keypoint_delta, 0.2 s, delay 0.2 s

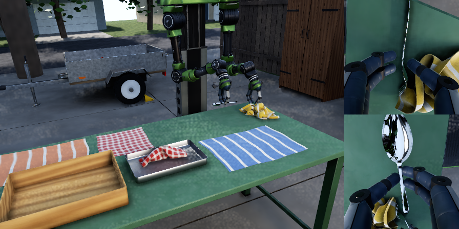R 308 585 1573, 0 100 0, -37 0 93, 2, tips 0 -11 146, 12 8 146, -12 10 147. L 525 628 1659, 0 100 0, 58 0 -81, 17, tips 0 17 146, 12 -17 147, -12 -16 147. Base. Camera 673, -2 39 92, 100 5 0

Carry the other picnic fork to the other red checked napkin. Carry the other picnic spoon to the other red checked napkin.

R500500500498500504502500496t500505498i500495498m500496498 L500506499504499497498499504t500500500i500500500m500500500 B500500500
